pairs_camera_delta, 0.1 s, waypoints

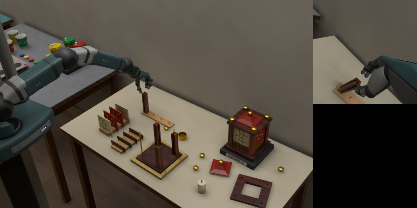R -67 -82 2153, 10 82 56, 67 -47 57, 37, tips 15 21 125, 24 73 126, 7 73 125. Base. Camera 1361, -7 -81 -59

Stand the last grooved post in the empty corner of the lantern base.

position x=+0 y=+2 z=+1 thumb thumb_x=+0 thumb_y=+0 thumb_z=+0 index index_x=+0 index_y=-1 index_z=+0 middle middle_x=+0 middle_y=-1 middle_z=+0 | base forward=+0 left=+0 turn_left=+0.0
